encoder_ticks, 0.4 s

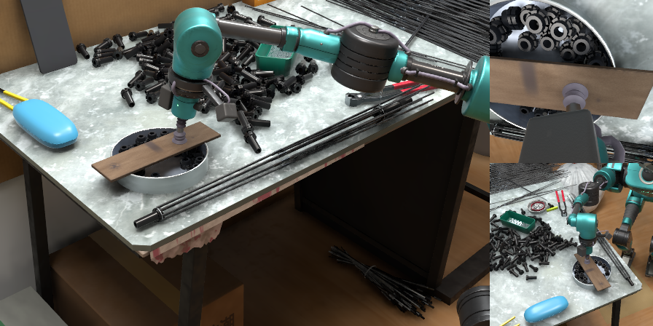R joints 147 11 -86 23 -93 91 -138, 722 -132 724, 21 2 -98, -49 -87 -12, 40. Torso joints 87. Camera 549 895 1344, 5 -84 -54, -100 -7 1
3724,2178,1069,2312,995,3083,476,40,87

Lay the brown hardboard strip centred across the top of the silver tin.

3730,2182,1070,2320,995,3086,480,40,87
